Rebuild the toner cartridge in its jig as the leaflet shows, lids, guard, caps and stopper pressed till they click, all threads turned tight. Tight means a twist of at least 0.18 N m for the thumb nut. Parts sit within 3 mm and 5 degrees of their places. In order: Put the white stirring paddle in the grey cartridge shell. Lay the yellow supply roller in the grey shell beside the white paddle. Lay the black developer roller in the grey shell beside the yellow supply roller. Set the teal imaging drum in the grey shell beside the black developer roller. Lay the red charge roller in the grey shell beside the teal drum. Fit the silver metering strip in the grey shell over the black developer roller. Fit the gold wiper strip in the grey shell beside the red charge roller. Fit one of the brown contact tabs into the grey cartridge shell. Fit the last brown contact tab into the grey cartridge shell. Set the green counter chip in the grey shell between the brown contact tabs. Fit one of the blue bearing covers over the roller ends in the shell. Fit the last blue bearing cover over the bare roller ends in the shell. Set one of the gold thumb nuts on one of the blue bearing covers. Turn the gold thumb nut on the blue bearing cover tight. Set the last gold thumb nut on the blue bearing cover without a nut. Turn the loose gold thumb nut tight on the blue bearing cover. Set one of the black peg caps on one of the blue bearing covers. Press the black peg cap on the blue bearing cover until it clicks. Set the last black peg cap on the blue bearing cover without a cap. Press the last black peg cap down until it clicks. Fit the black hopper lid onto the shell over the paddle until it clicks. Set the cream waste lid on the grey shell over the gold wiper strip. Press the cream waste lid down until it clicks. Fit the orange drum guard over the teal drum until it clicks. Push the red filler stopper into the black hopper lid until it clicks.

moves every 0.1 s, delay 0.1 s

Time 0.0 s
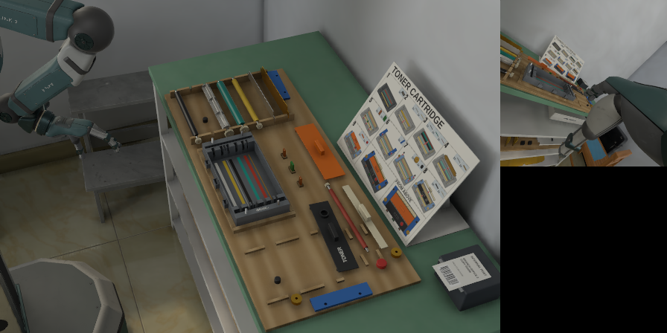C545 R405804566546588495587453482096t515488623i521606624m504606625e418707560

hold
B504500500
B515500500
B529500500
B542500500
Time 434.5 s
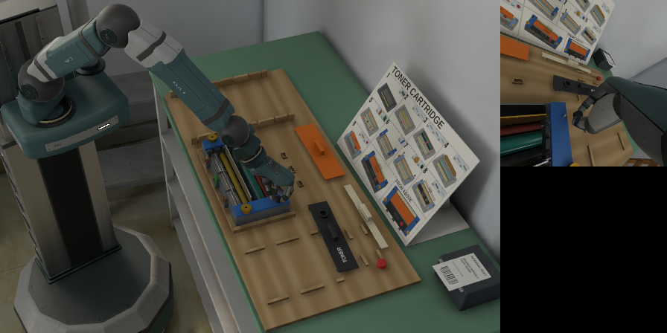C545 R521824546500600500594500465003t515533624i516559625m507544563e429715575

R501507507
hold
hold
hold
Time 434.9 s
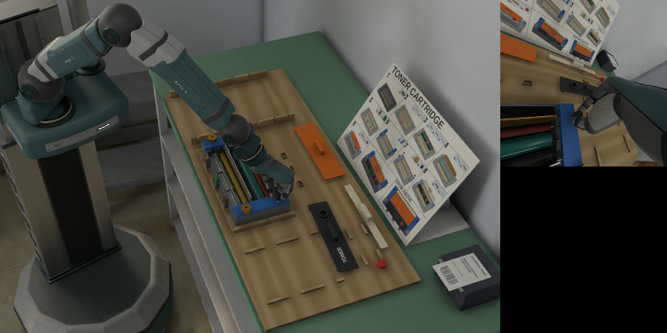C545 R521826548500600501594500466003t515533624i516559625m507544563e430715576

hold
R501502500501500501500
R501503500502501502500
R500504500
R500505500
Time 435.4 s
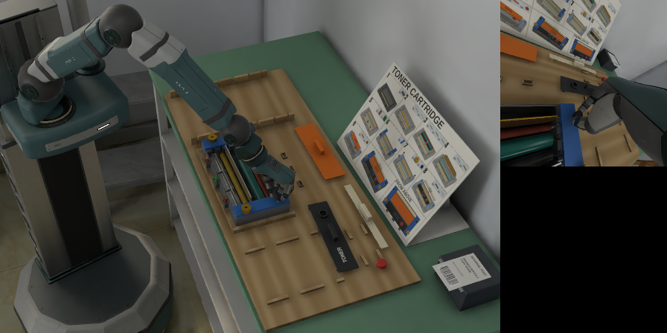C545 R521827548498600502594502466003t515533624i516559625m507544563e431716576

R500505500
R500504500
hold
hold
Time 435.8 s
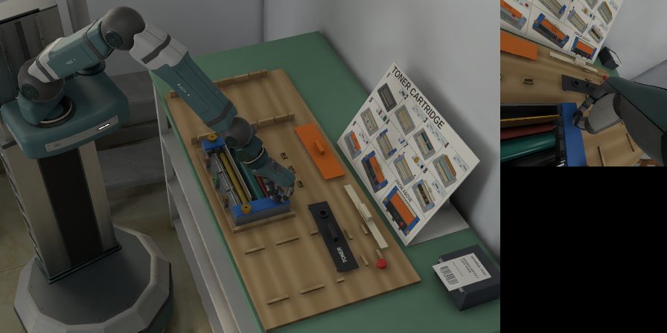C545 R522829548498600502594503465003t515533624i516559625m507544563e432717575

hold
Rt500505499i501495499
Rt500499500i500499500
Rt500498500i500502500
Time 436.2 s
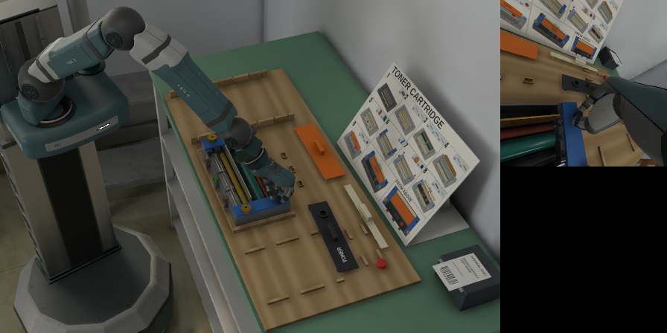C545 R521829548498600502594503465003t515533624i516559625m507544563e432717575

Rt500496500i499504500
Ri500504500
Rm500500501
Rt500498500i500502500m500500504
